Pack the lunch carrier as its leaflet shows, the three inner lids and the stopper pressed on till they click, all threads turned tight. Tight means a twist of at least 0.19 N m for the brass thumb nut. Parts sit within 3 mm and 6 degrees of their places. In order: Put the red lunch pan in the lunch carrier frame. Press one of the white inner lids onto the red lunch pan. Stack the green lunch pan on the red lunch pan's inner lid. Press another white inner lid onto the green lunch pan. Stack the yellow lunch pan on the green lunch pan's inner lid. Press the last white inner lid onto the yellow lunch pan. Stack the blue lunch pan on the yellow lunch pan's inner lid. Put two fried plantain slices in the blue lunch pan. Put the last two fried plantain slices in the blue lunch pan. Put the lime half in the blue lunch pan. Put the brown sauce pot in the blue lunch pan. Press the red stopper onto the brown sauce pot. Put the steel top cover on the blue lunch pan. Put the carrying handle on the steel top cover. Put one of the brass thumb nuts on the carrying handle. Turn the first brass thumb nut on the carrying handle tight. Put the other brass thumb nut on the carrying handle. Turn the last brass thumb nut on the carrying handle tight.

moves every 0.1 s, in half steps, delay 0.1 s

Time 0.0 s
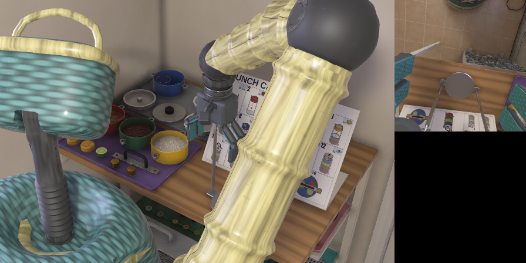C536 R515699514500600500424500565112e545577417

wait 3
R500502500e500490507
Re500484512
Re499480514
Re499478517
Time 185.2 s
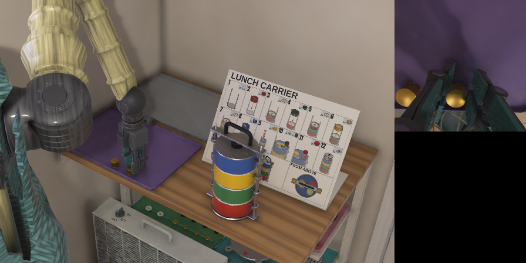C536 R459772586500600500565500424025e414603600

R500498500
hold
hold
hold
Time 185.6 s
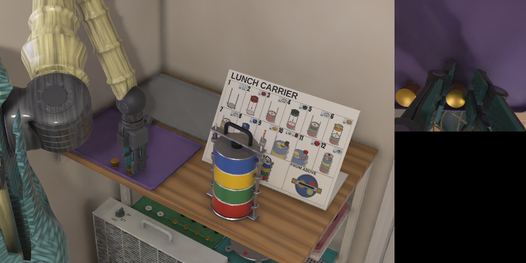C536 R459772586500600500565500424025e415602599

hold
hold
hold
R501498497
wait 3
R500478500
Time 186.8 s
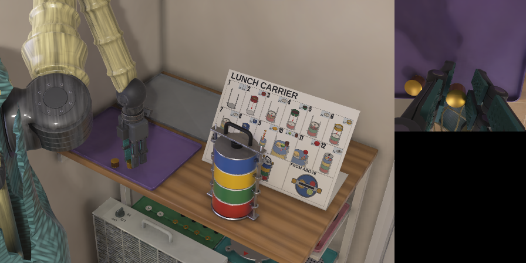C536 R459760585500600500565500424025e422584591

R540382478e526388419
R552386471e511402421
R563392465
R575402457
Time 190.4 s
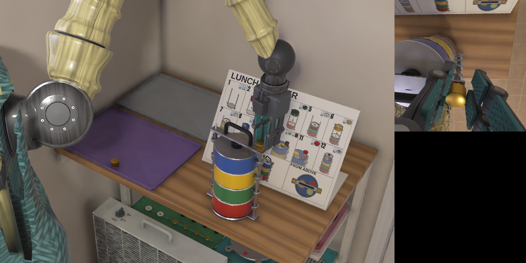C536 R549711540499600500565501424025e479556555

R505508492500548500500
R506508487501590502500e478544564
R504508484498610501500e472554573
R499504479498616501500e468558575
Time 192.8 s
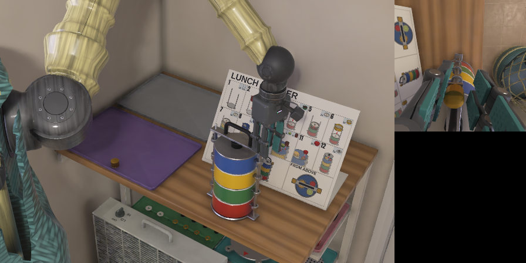C536 R549712534500600500435500424030e470574577

R505498516499384498500e525446441
R500496519499384498500e525444433
R495496519499382498500
R494498517500382500500
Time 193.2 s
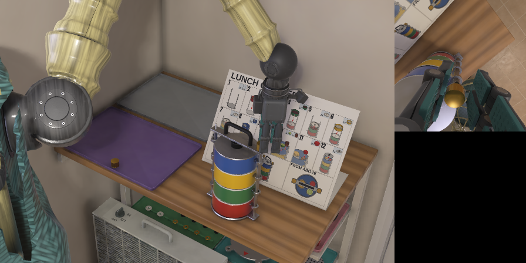C536 R550712538500600500518500402030e476562564

R495498508500436500491
R500500496502530499500e495510515
R503500486500596500500e478540557
R502500480500618500500e472556573
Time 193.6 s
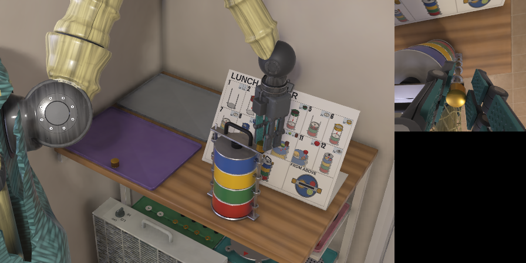C536 R550712538500600500535500406025e476562564

R498502478500620500500e470560574
R494502478500620500500e471562569
R490502480498618501500e471562564
R487502482498616501500e470560560
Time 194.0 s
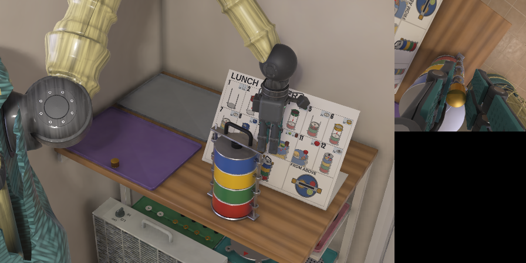C536 R550712535500600501460501409025e471571575

R484502484498614501500e470558555
R481502488499612503500e472556550
R480502491499608503500e471554545
R478502495499608503500e470554544
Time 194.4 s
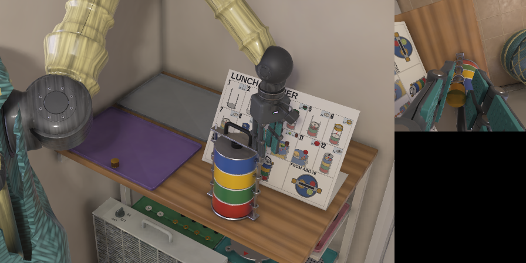C536 R547712533501600501405501470025e465582585

R482502497499594503510e473544537
R492502495498520501505e496512509
R507500496498440501500e517480483
R515498498498402501500e527460467
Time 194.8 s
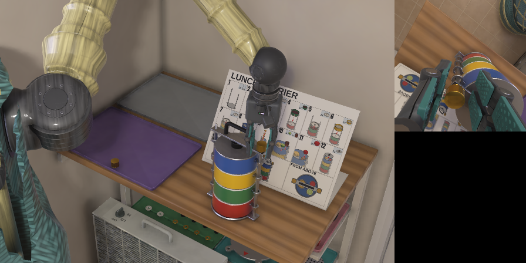C536 R544712532501600500402501522035e461589591

R517498501497394499500e527458463
R516498507499392498500
R513498511499390498500
R513498513499388498500e526452454
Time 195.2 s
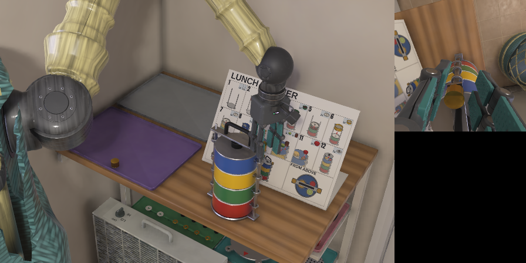C536 R548712533500600500415500447033e467580583

R509498515500384500500e527444444
R505498516500382500500e527444440
R501498518499384498500e525444436
R497496518499384498500
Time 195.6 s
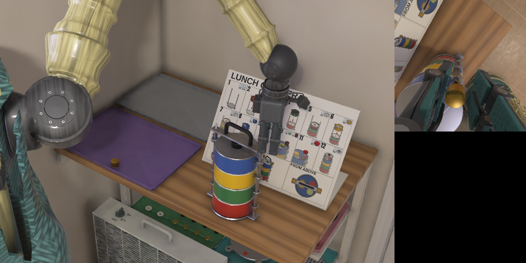C536 R550712536500600500485500401030e473569572

R492498519500382500500
R495498508502436499491
R501498495502530499500e492510514
R503500486500594500500e475542559
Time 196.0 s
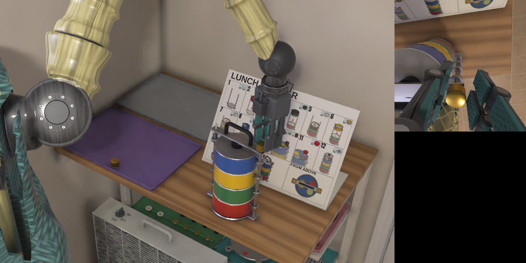C536 R549712539500600500555500416027e478559560

R501500483498616501500e470556574
R498500480500620500500e470560571
R492500479500620500500e472562566
R489500481500618500500e473562560
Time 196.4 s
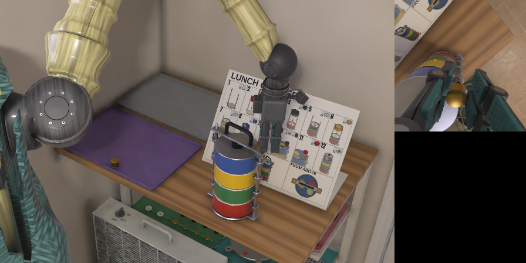C536 R550712536500600501481501402025e472569572

R485500483498616501500e471560557
R484502484499612503500
R481502488499610503500
R479502492499608503500e471554545
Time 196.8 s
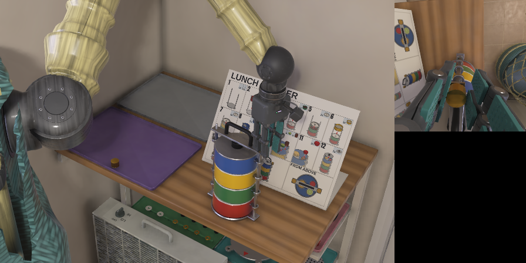C536 R548712533501600501413501451025e467580584

R479502496499608503500e471552541
R478502499499602503500e473544533
R486502499498564504500
hold
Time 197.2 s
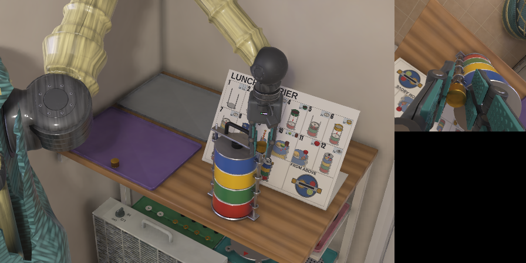C536 R544712532501600501404501527025e460590592

R493502497499504503500
hold
R496502498498494501510
R501502495498458501505
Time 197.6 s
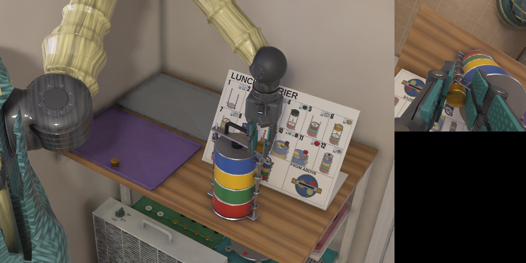C536 R544712533501600500407500537025e459591593

R509500495498418501500
R517498497500400500500e530458468
R517500501500396500500e530452461
R515498505499392498500e527454460
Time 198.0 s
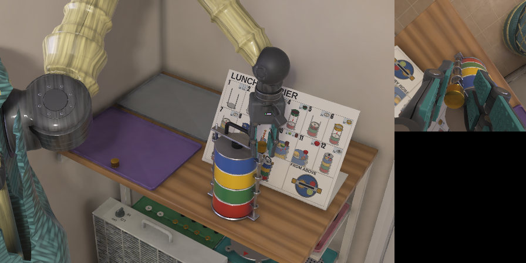C536 R546712532500600500401500487030e464586589

R512498509499390498500e523454461
R512496512499388498500e524452455
R511498514499384498500e523450449
R506498517499382498500e524446443
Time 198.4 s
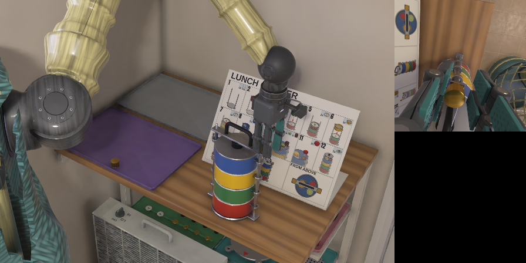C536 R549712534500600500442500418030e470576579

R501498518500384500500e524444439
R497496518500384500500e527444432
R493498516499382498500e527446428
R495498510501426497491e517466455
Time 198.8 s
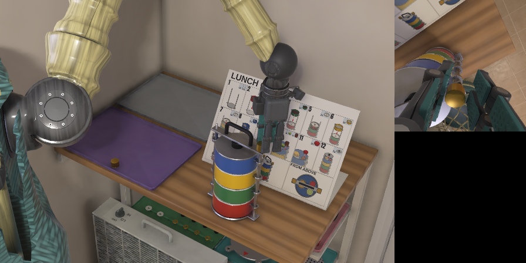C536 R550712538499600500526500404030e475564566

R501500497500520500500e495510515
R503500486501592502500
R503500482500616500500
R499500479500620500500e470560571
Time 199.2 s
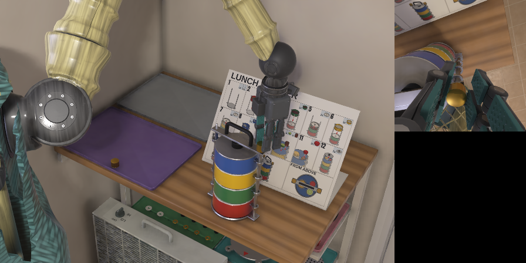C536 R550712538500600500527500404025e475564566

R497500479500620500500e473560563
R492500479500618500500e475560559
R489502481498616501500e473558556
R484502484498612501500e473556549
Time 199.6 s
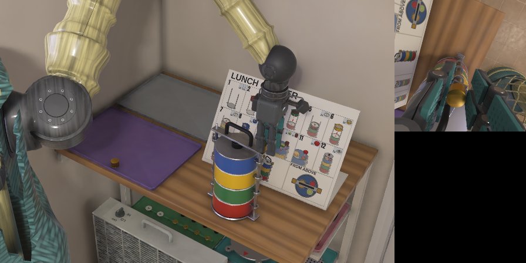C536 R549712534500600501442501418025e469576579

R483502487499610503500e472554547
R480502491499608503500e474552541
R480502493499608503500e472548538
R479502496499600503510e472544535
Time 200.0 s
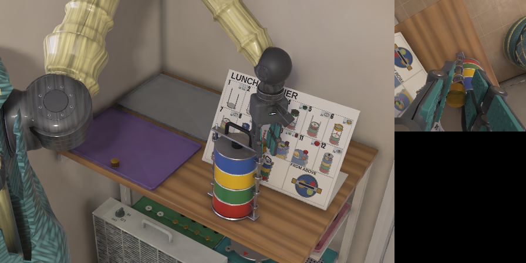C536 R546712532501600501401501487025e464586588

R491502496497534502506e490520515
R505500497497454502500
R515498498498408501500
R518500499500396500500
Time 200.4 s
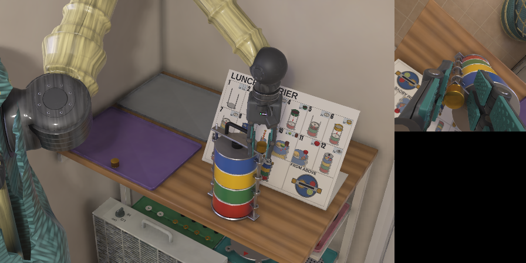C536 R545712532500600500401500510031e462589591

R515500505500394500500e527454463
R512498509499390498500e525450457
R512496512499388498500e523450456
R510496513499386498500e522450452
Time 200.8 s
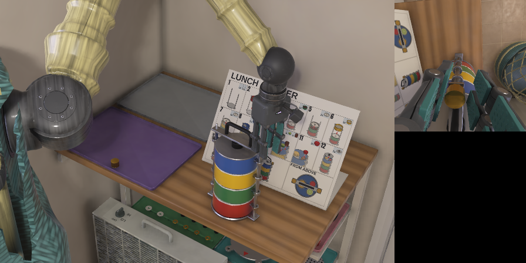C536 R548713533500600500424500435031e468580583

R508498516500384500500e524446446
R502498520500384500500e523446442
R498496520501384497500e523444437
R493498516501384497500e526444431
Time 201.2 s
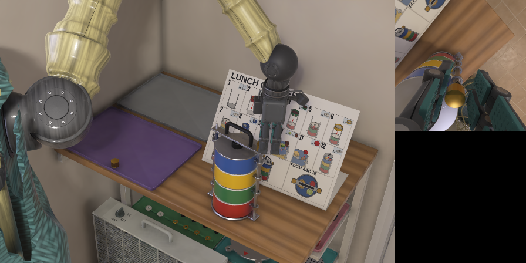C536 R550713536500600500500500400031e473569572

R493498511500412500491e521458445
R499498498500500500500e498502501
R504500488500580500500e478538553
R503500482500614500500e472556570
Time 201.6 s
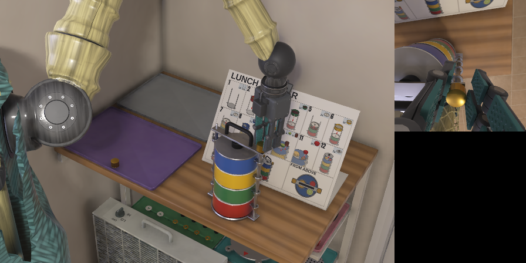C536 R549712539500600501549501413025e476562563

R499500479500620500500e474560569
R497500479500620500500e474562565
R492500479498618501500e473562560
R489500481498616501500e475560555
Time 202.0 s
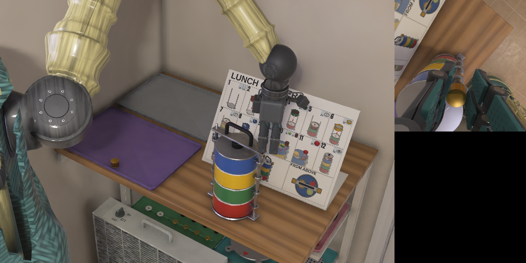C536 R550712535500600501466501406025e471573577

R485500483498614501500e474556550
R484502484499612503500
R481502488499610503500
R479502492498608501500
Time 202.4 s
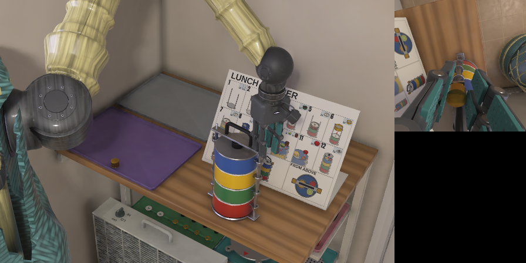C536 R547712533500600501407501463025e465584587

R479502496498604501500e469546535
R483502499499576503500e480532521
R489502497499536503500e492516510
hold
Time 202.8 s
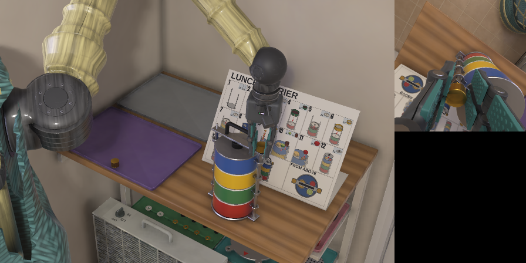C536 R544712532501600500405501532025e460592593

R495502496
R495502496498500501510
R500502496498474501505
R506500494498434501500
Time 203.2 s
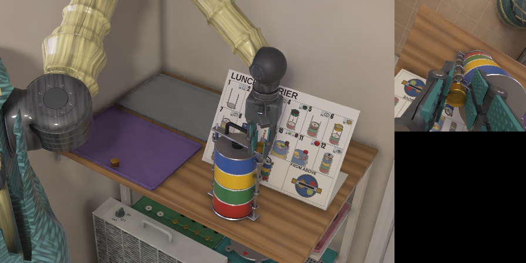C536 R544713532501600500406501534031e460592593

R514498496500406500500e527464472
R518498499500396500500e529456466
R515498502500394500500e526456466
R514498508499392498500e523456465
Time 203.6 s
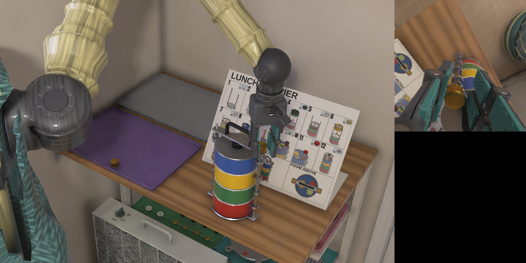C536 R546713532500600500403500475030e465586588

R512498512499388498500e523454461
R510498513499386498500e522450454
R507498515499384498500e521448450
R501498518499384498500e521446445
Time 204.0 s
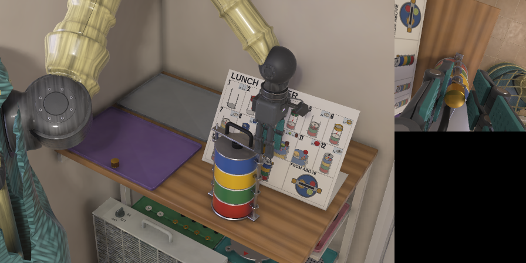C536 R549713534500600500454500411030e470576579

R498498520499382498500e523444437
R497498518500382500500e525444433
R495498515500400500492e524454439
R498498501500482500500
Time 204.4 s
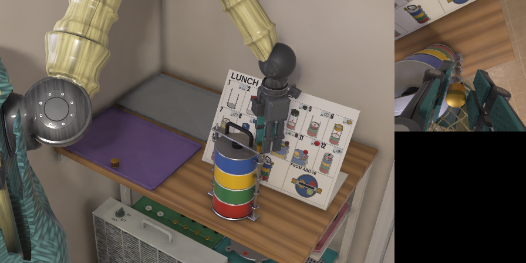C536 R549713538500600500539500408030e475564566

R503498489500568500500
R501498483500610500500e474552565
R499500479500620500500e475556564
R495500480500620500500e476560561
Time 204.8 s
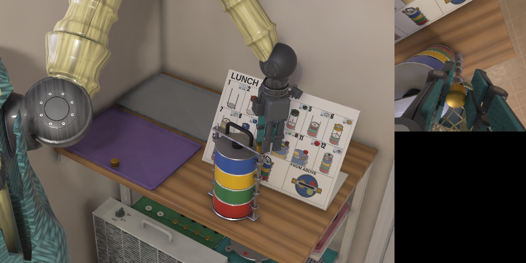C536 R550713537500600500514500401025e473568571

R490500480500618500500
R487500482500616500500
R484500484498614501500
R481500488499612503500e475552543
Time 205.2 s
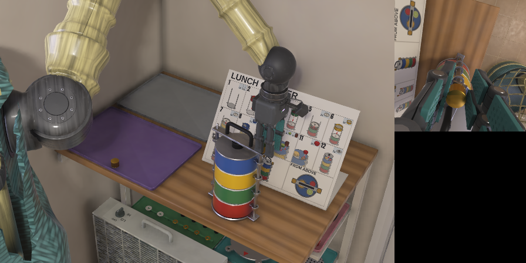C536 R549712533501600501433501426025e468579583

R480500491499610503500e474546539
R480500493499608503500e472546538
R480500498499604503500e471544534
R486500499498564501506e482528520
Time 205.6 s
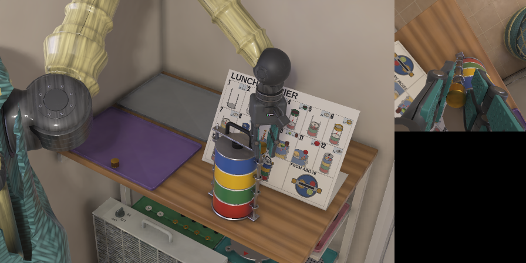C536 R545712532501600501400501509025e461591592

R498500497498484501500e503498498
R510500497498422501500
R518500499498398501500e526464470
R518500503500394500500e527456467
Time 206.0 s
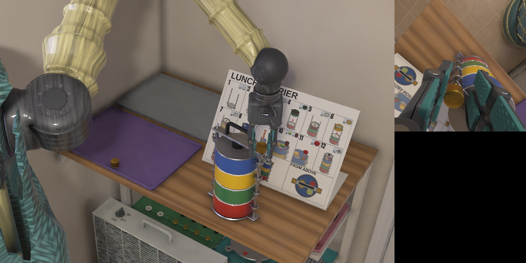C536 R545713531500600500400500499031e462590591

R514498508500392500500e523456465
R511498510499390498500e520454463
R511498514499386498500e519450458
R508496516499384498500e521448453
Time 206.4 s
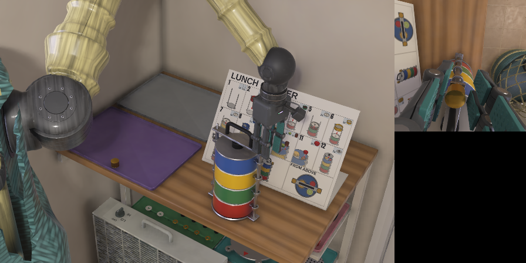C536 R548713533500600500432500426031e468580583

R503498517499384498500e520446448
R500498519502384499500e523444442
R497496518500382500500e524444434
R493498516499388498491e523446433
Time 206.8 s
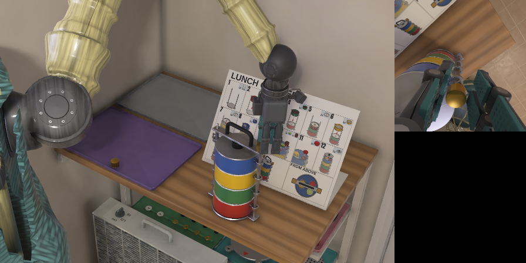C536 R550713537500600500524500403031e474566568

R496498505500462500500
R502498492500556500500
R502500485500606500500e475552564
R500500481500620500500e477556563
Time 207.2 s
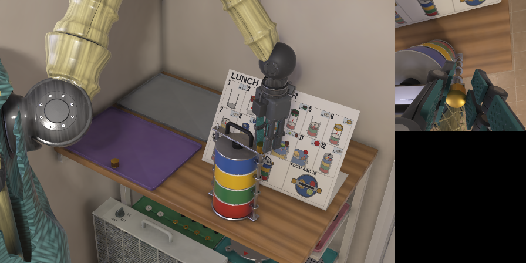C536 R550713538500600500539500408024e474565568

R497500479501620502500e477560563
R492500479500620500500e475562559
R489500481498618501500e474558553
R484500484498616501500e475556548
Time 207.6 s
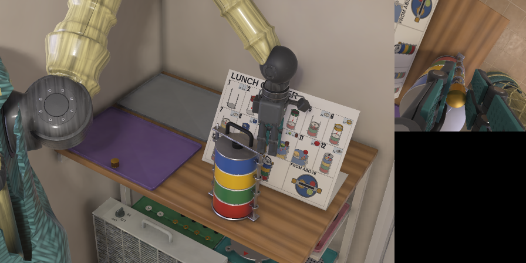C536 R549713534500600501454501411024e469577580

R481500488498612501500
R480502491499608503500
R480502493499606503500
R479502496499604503500e473542533
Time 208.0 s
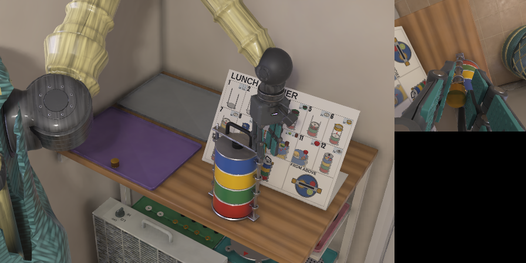C536 R547712532500600501403501475024e464587589

R481502500498592501500e475534524
R487502501498552501500e485522514
R493502500499516503500e497510507
hold
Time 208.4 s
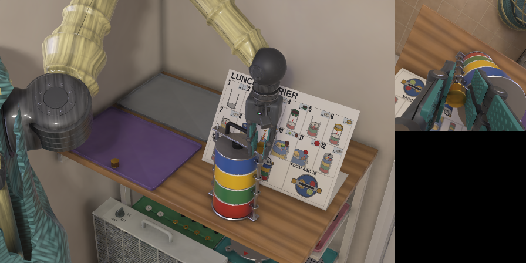C536 R544712532501600500407501536024e459594594

hold
R501500495498458501506
R510500494498414501500
R516500495500396500500e529462471
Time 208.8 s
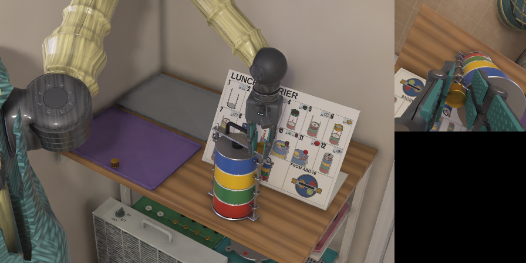C536 R544713531500600500401500516031e462592592

R517500501500394500500e527456467
R515498505499392498500e522456466
R512498509499390498500e521456464
R510498513499388498500e521454462
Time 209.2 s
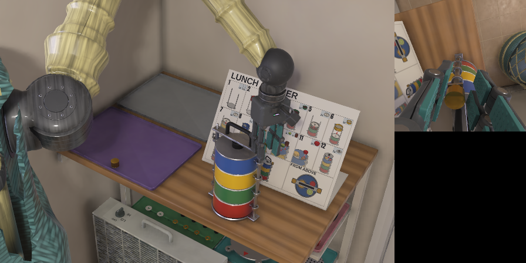C536 R548713532500600500414500449031e466584587

R509498515499386498500e522450454
R506498517499384498500
R501498518500382500500
R497496518500382500500e524442439
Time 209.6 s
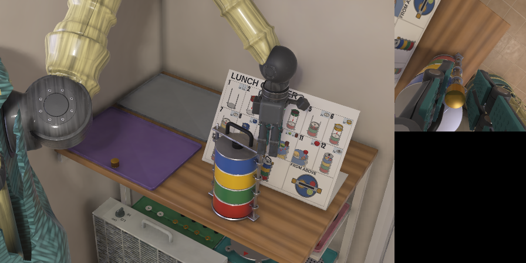C536 R550713536500600500494500400031e472571575

R494496517499384498500e525440429
R495498510501428497491e515464456
R500498496502520499500e495512515
R503500486501590502500e482546555
